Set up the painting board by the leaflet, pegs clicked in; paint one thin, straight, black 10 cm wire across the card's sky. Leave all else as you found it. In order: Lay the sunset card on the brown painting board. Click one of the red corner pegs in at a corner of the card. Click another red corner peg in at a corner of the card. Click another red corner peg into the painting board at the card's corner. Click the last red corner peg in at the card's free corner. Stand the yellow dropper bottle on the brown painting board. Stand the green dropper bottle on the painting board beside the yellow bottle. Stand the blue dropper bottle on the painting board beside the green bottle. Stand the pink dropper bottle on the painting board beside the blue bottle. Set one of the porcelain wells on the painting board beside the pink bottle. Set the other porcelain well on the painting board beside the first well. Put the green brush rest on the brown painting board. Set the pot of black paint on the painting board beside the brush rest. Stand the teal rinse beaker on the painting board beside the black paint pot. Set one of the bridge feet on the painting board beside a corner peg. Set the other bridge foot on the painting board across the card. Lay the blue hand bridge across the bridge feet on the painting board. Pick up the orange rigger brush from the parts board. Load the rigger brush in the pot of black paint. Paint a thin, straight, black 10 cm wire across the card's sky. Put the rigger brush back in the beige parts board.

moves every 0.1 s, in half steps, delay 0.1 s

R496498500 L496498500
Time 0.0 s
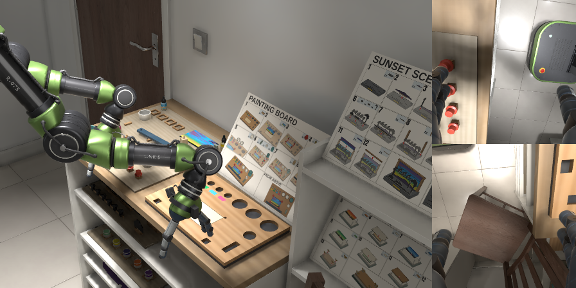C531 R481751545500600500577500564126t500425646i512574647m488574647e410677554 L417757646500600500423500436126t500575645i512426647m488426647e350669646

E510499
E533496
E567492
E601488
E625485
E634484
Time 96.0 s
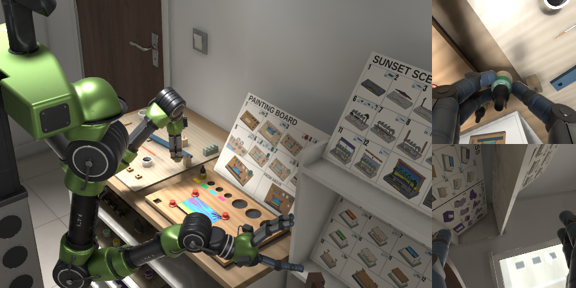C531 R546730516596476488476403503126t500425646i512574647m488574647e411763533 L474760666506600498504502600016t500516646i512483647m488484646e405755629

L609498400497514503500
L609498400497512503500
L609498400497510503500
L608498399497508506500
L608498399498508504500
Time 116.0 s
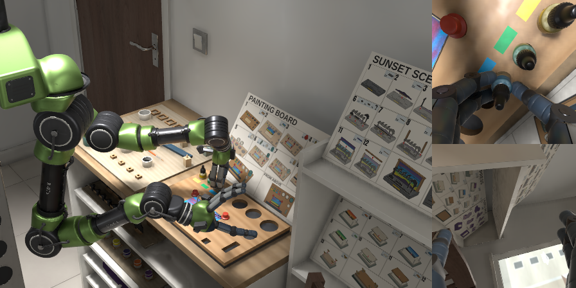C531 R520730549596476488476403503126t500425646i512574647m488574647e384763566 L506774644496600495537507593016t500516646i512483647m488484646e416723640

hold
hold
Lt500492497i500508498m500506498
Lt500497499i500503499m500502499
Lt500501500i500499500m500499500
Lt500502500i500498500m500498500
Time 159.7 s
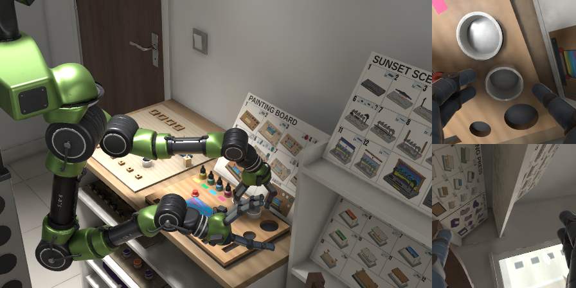C531 R530730536596476488476403503126t500425646i512574647m488574647e395763553 L530769612498600500599502515068t500543645i512458646m488458646e429718623

L447468569500492500500
L445480573500492500500
L453488566499492501500
L466494546499494501500
L481496526
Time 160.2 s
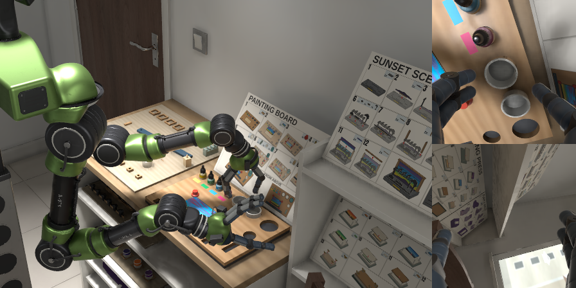C531 R530730536596476488476403503126t500425646i512574647m488574647e395763553 L521765625498600499598502520068t500543645i512458646m488458646e421729629

hold
hold
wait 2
R497494500 L497494500
R497482500e501484499 L497482500e500484500
R497464500e501466499 L497464500e500466500
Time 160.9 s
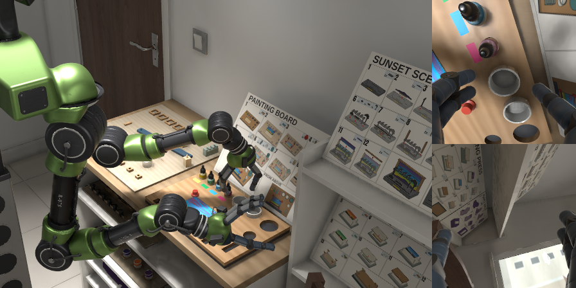C531 R530729536596476488476403503126t500425646i512574647m488574647e395763553 L520765626497600499598503521068t500543645i512458646m488458646e421730630

R497444500e503450500 L497446500e500448500
R496430501e507444499 L497432500e503440500
R496430501e507444499 L497430500e503438500
R497434500e507444499 L497434500e503440500
R497440500e503444500 L497440500e501442499
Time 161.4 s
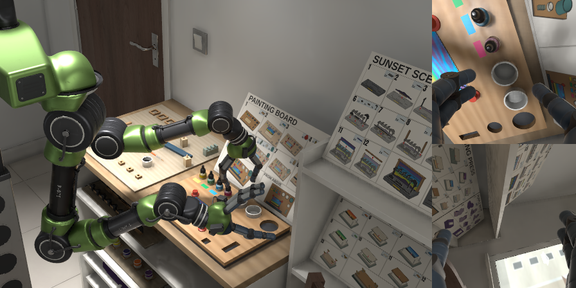C531 R530718536596476488476403503126t500425646i512574647m488574647e395752553 L520754626497600499598503521068t500543645i512458646m488458646e421719630

R497442500e503444500 L497442500e500442500
R497444500e500444500 L497444500e500444500
R497454500e494442500 L496454501e499446501
Re494458500 Le497462500
hold
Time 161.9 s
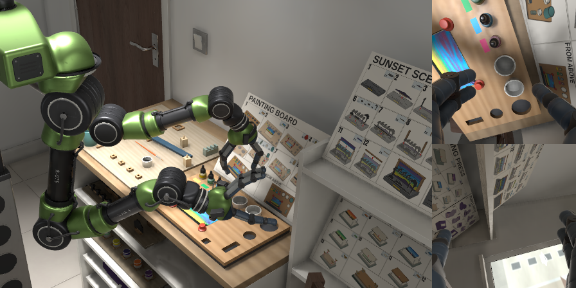C531 R530708536596476488476403503126t500425646i512574647m488574647e395741553 L520743626497600499598503521068t500543645i512458646m488458646e421708630

hold
hold
hold
L485496517501498499500
L469496537501494499500
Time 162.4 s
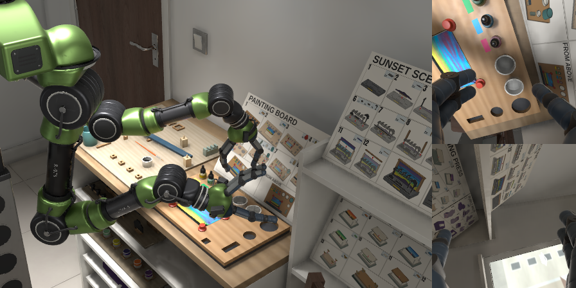C531 R530707536596476488476403503126t500425646i512574647m488574647e395740553 L520743626497600499598503521068t500543645i512458646m488458646e421708630

L450498566500490500500
L438498589500488500500
L433498607500484500500
L433498618500482500500
L439498625500480500500
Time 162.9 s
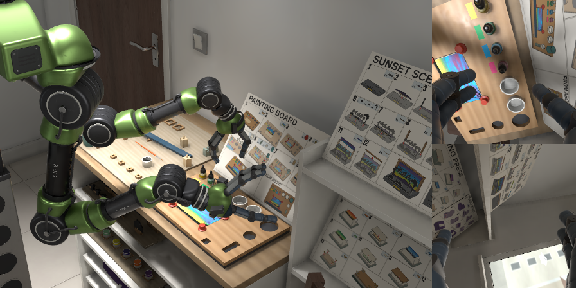C531 R530707536596476488476403503126t500425646i512574647m488574647e395740553 L510743643498600499596502529068t500543645i512458646m488458646e413717637

L448500629500480500500
L456502632500478500500
L462504635501478501500
L469508636501478501500
L474514636501478501500
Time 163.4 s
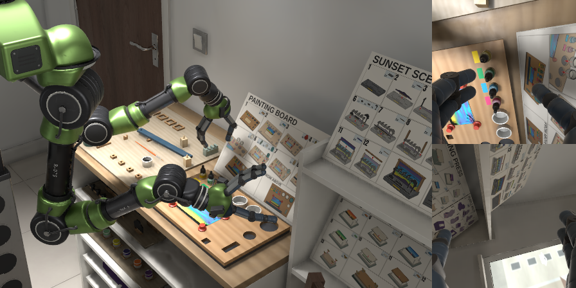C531 R530707536596476488476403503126t500425646i512574647m488574647e395740553 L501744669498600499590502543068t500543645i512458646m488458646e408720648

L480524634500478500500
L484534633501480499500
L490550627501482499500
L495564617501484499500
L497582596501488499500
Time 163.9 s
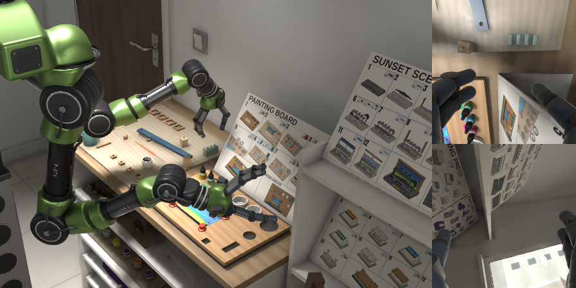C531 R530707536596476488476403503126t500425646i512574647m488574647e395740553 L499751695498600499584502555068t500543645i512458646m488458646e407719658

R497498500 L499592572501490499500
L499586545
L498568524
L497542508
hold
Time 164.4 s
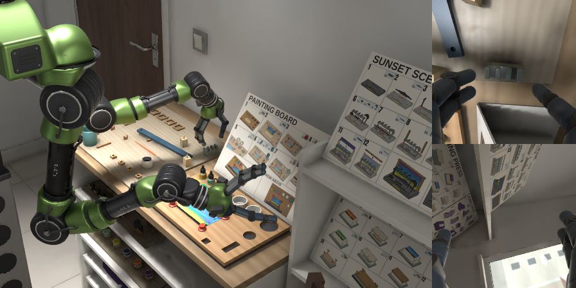C531 R530707536596476488476403503126t500425646i512574647m488574647e395740553 L499767705498600499581502558068t500543645i512458646m488458646e406718661

hold
hold
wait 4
L499500499
hold
hold
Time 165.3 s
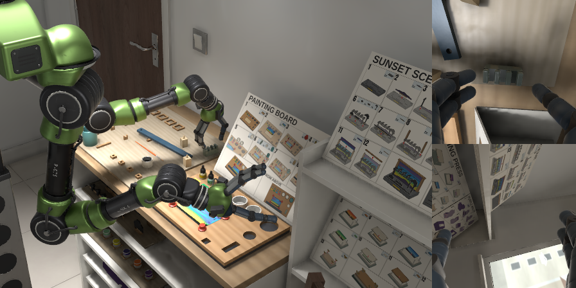C531 R530707536596476488476403503126t500425646i512574647m488574647e395740553 L499768705499600499581502558068t500543645i512458646m488458646e406718661

L499498499
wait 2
L494516500
L492532500499502501500t500496500i500504500m500504500
L492540500t500495500i500505500m500505500
L494534500t500495500i500505500m500505500
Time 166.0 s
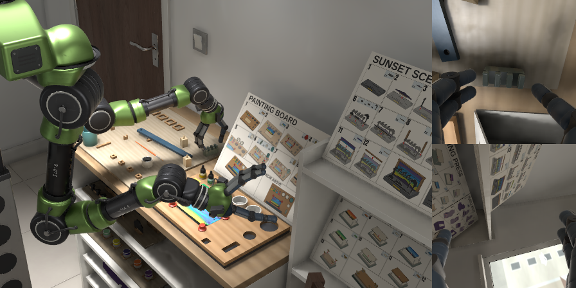C531 R530707536596476488476403503126t500425646i512574647m488574647e395740553 L499772705498600499582502558063t500540645i512461646m488460646e406719661

Lt500495500i500505500m500505500
L497510500t500495500i500505500m500505500
Lt500495500i500505500m500505500
Lt500500501i500505500m500505500
Lt500498500i500501500m500501500
Lt500494499i500503500m500503500
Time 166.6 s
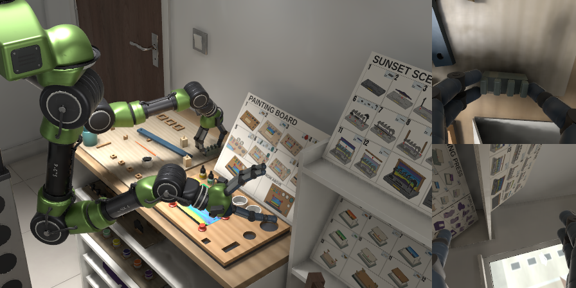C531 R530707536596476488476403503126t500425646i512574647m488574647e395740553 L498774705498600499582503558053t500535645i512466646m488466647e406719661

Lt500490498i500505499m500505499
Lt500490498i500506499
Li500507499m500507499
hold
L497486500501498499500
L497466497501496499500
L498438486501494499500
L496412463499492499500
L494406435500490500500
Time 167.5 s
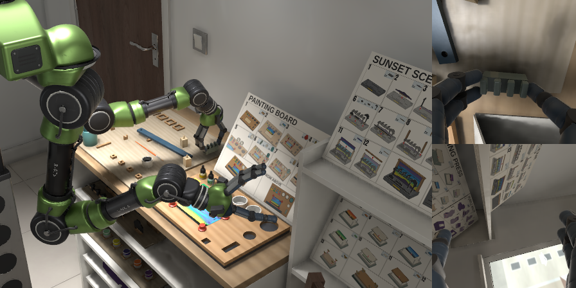C531 R530707536596476488476403503126t500425646i512574647m488574647e395740553 L498769704498600499580502559051t500535645i512466646m488466646e405719660

L490414405
L490432384500494500500
L489452368
L487468361
L488480358
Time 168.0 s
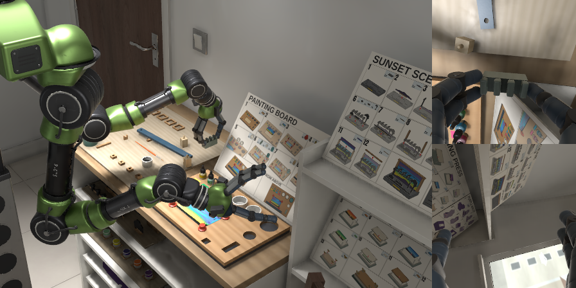C531 R530707536596476488476403503126t500425646i512574647m488574647e395740553 L497755684499600499578501563051t500535645i512466646m488466646e403724650

L488488358
L488492358
L486496357
L486496357499502501500
L486498357
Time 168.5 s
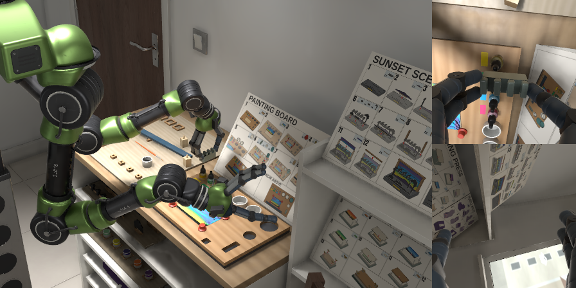C531 R530707536596476488476403503126t500425646i512574647m488574647e395740553 L495753656499600499578501563051t500535645i512466646m488466646e400727639

L488498358
L488498358500504500500
L488500358
L486502357
L488506358499502501500
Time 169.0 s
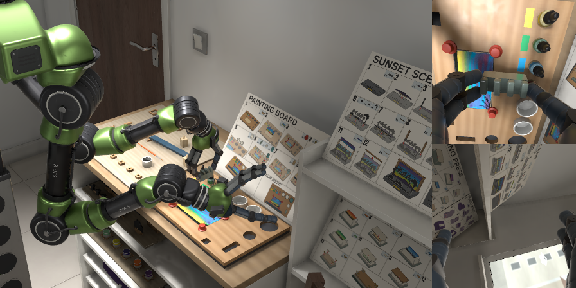C531 R530707536596476488476403503126t500425646i512574647m488574647e395740553 L493753628499600499579502561051t500535645i512466646m488466646e399727628

L487516364
L487528372
L488542396
L492546428499498499500
L494540459
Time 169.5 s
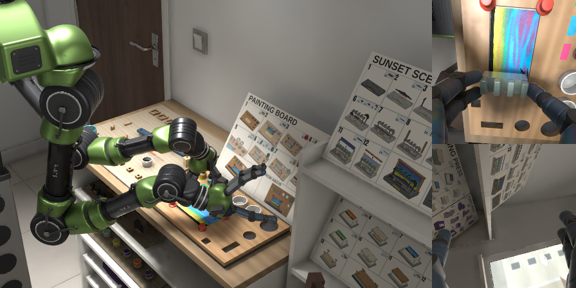C531 R530707536596476488476403503126t500425646i512574647m488574647e395740553 L491758602498600499579502561051t500535645i512466646m488466646e399726618

hold
hold
hold
L497500500
hold
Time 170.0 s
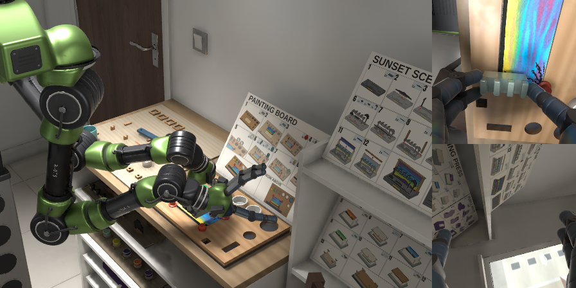C531 R530707536596476488476403503126t500425646i512574647m488574647e395740553 L491762599499600499579502562051t500535645i512466646m488466646e398726618

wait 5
B500497500
B500489500
L497498500 B500482500
L500500497 B500484500
hold
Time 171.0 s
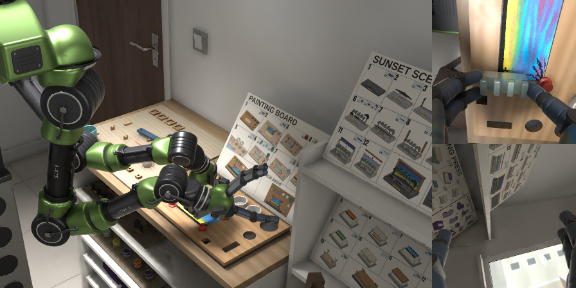C531 R533707533596476488476403503126t500425646i512574647m488574647e398740549 L493762596499600498579502562051t500535645i512466646m488466646e402726614

B500498500
B500499500
B500498500
B500497500
B500495500
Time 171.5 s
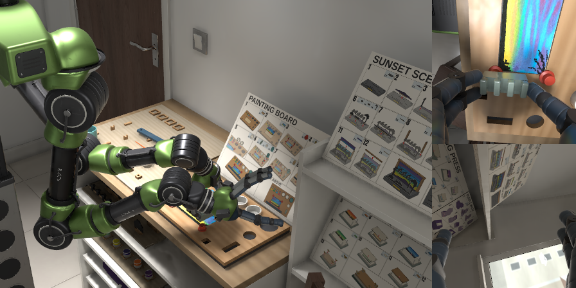C531 R533707532596475488476403503126t500425646i512574647m488574647e399740548 L494762595499600498579502562051t500535645i512466646m488466646e402726613

B500493500
B500492500
B500492500
B500491500
B500491500
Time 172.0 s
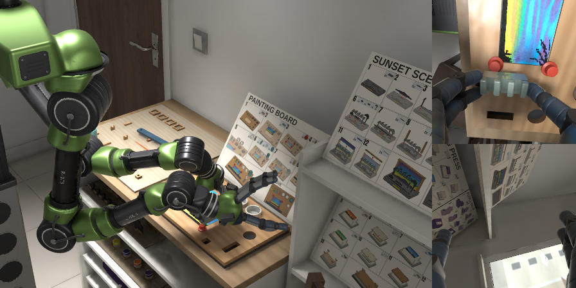C531 R537707528596476488476403503126t500425646i512574647m488574647e401740545 L497763591499600499579502562051t500535645i512466646m488466646e405726610

B500490500
B500490500
B500489500
B500489500
B500488500
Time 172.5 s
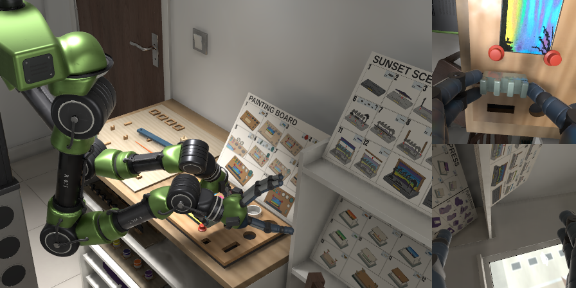C531 R540707524596476488476403503126t500425646i512574647m488574647e405740541 L500763587499600499579502562051t500535645i512466646m488466646e408726606

B500488500
B500489500
B500489500
B500489500
B500489500
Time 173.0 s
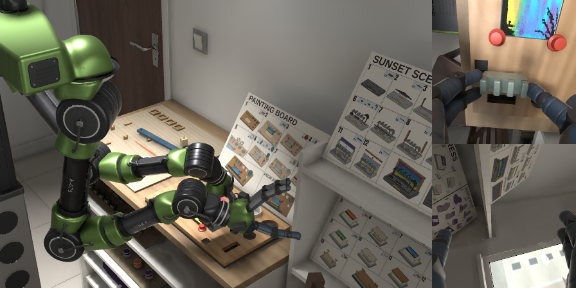C531 R543707519596476488476403503126t500425646i512574647m488574647e408740536 L504763583499600498579502562051t500535645i512466646m488466646e412726601

B500490500
B499490500
B499491500
B500492500
B501493500
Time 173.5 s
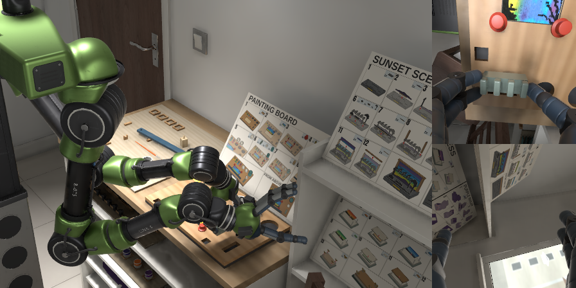C531 R546707515596476488476403503126t500425646i512574647m488574647e411740532 L507763579499600499579502562051t500535645i512466646m488466646e415726597

B500494500
B500495500
B500495500
hold
B500497500
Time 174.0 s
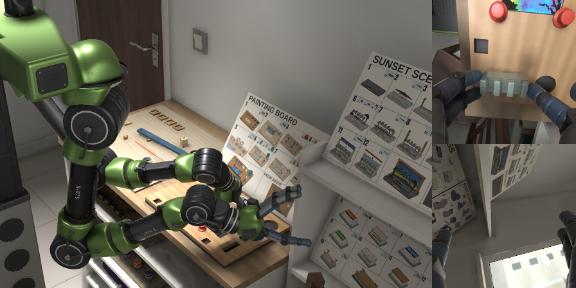C531 R548707513596476488476403503126t500425646i512574647m488574647e413740530 L508762577499600498579502562051t500535645i512466646m488466646e416726595

hold
hold
hold
B500498500
B500497500
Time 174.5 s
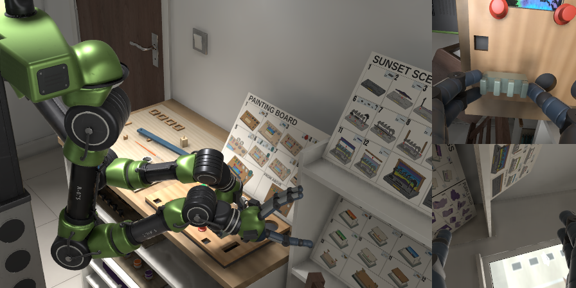C531 R549707513596476488476403503126t500425646i512574647m488574647e413740530 L509763576499600498579502562051t500535645i512466646m488466646e417726595

B500496500
B500496500
B500495500
B500495500
B500495500
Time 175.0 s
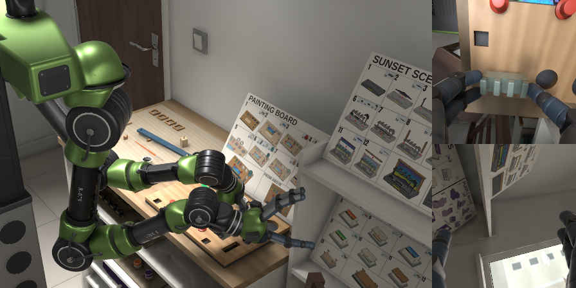C531 R550707511596476488476403503126t500425646i512574647m488574647e415740528 L510763574499600498579502562051t500535645i512466646m488466646e418726593

B499495500
B499495500
B500495500
B501496500
B500497500
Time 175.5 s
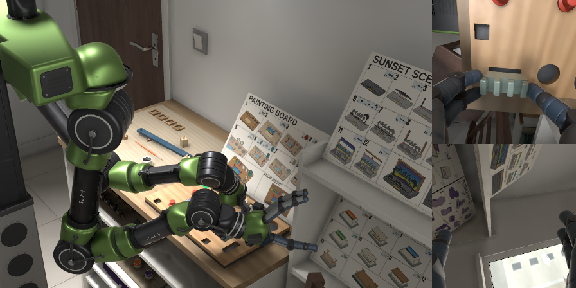C531 R551707509596476488476403503126t500425646i512574647m488574647e416740526 L512762572499600499579502562051t500535645i512466646m488466646e420726591

L499498501
hold
hold
hold
hold
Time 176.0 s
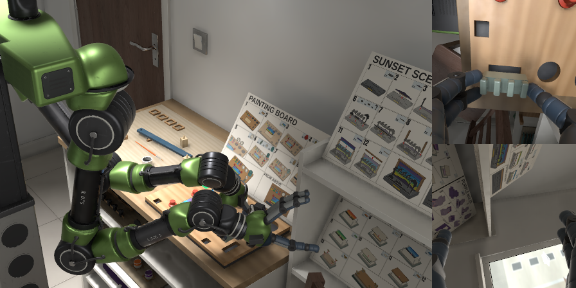C531 R552707509596476488476403503126t500425646i512574647m488574647e416740526 L512762572499600498579502562051t500535645i512466646m488466646e420726591

L499512499501500501500
L500526497503500503500
L499536496504500504500
L502536496504500504500
L500526497
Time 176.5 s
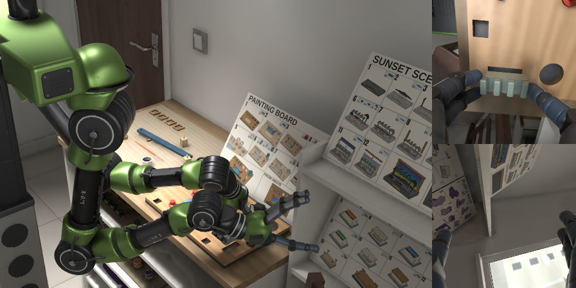C531 R552707509596476488476403503126t500425646i512574647m488574647e416740526 L512767571497600500579503562051t500535645i512466646m488466646e420726590

L499516499
L497508500501500501500
L497506500
L499506501
L499506501
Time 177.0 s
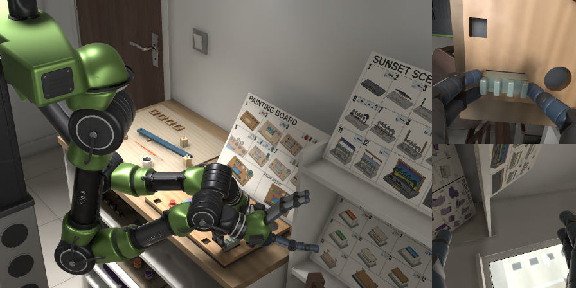C531 R552707509596476488476403503126t500425646i512574647m488574647e416740526 L512770571495600501579503562051t500535645i512466646m488466646e421725590

L499506501
L497508500
L497510500
L497512500
L497514500
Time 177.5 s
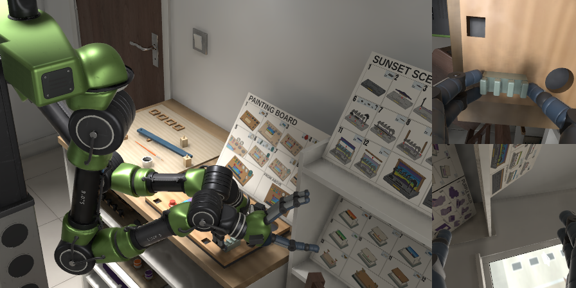C531 R552707509596476488476403503126t500425646i512574647m488574647e416740526 L512772571495600501579503562051t500535645i512466646m488466646e421725590

L497512500
hold
hold
hold
Lt500494499i500506499m500505499
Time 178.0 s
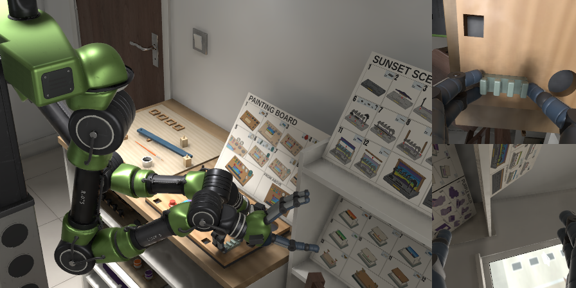C531 R552707509596476488476403503126t500425646i512574647m488574647e416740526 L512774571495600501579503562051t500535645i512466646m488466646e421725590

Lt500498500i500502500m500502500
L497500500t500501500i500499500m500499500
Lt500502500i500498500m500498500
Lt500503500i500496500m500496500
Lt500504500i500495500m500495500
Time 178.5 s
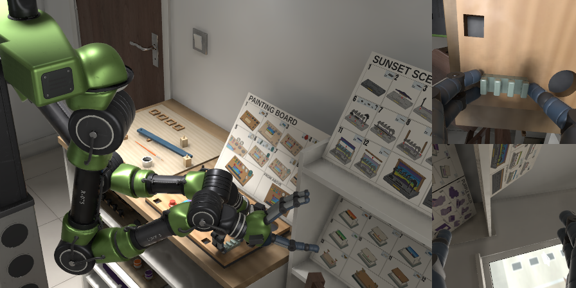C531 R552707509596476488476403503126t500425646i512574647m488574647e416740526 L512774571495600501579503562056t500537645i512464646m488464646e421725590

Lt500506500i500494500m500494500
hold
hold
hold
L499496501
L499476501
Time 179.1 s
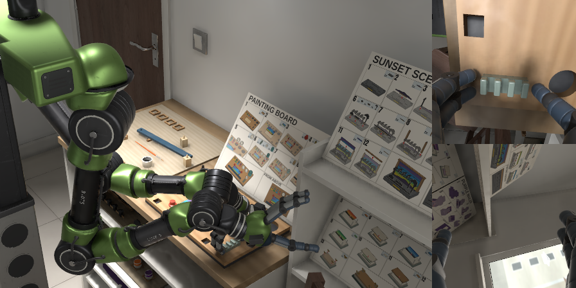C531 R552707509596476488476403503126t500425646i512574647m488574647e416740526 L512774571495600501579503562067t500543645i512458646m488459646e421725590

L496454504t500495500i500504500m500504500
L488438514i500510500m500505500
L476438533t500495500i500505500m500505500
L458452564499500499500t500495500i500505500m500505500
L441466592499498499500t500495500i500504500m500505500
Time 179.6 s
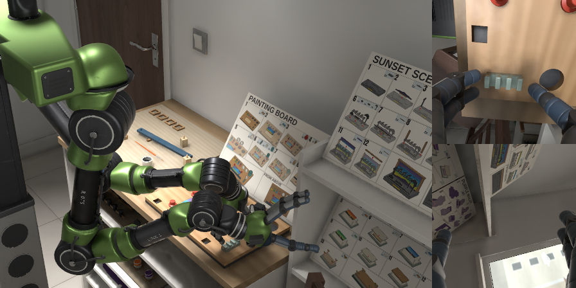C531 R552707508596476488476403503126t500425646i512574647m488574647e416740526 L510764575495600501579503562056t500537645i512465646m488464646e419727592

L428482614499496499500t500495500m500505500
L423490622500494500500m500502500
L421496626500492500500m500502500
L420498625500490500500t500497500i500503500m500502500
L420498625500488500500t500500501i500501500m500501500
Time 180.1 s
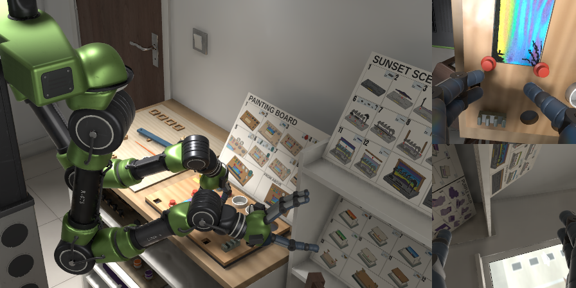C531 R552707509596476488476403503126t500425646i512574647m488574647e416740526 L496762599496600500576503565047t500532645i512469647m488468646e405736602

L420498625500486500500
L421498626500484500500t500501500i500499500
L421500626500484500500
L420500628500482500500
L418500626500482500500
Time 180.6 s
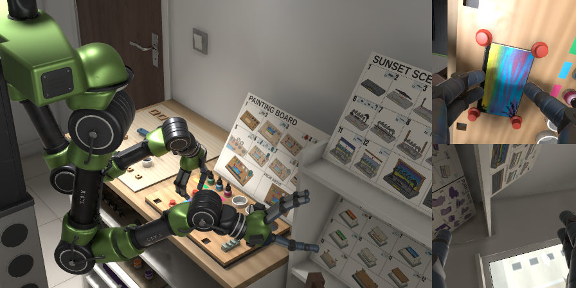C531 R552707509596476488476403503126t500425646i512574647m488574647e416740526 L481762624497600499569503572047t500532645i512469647m488468646e391740610

L420498625500480500500
L420498625500478500500
L420498625500476500500
L421500626500476500500
L421500626501476499500
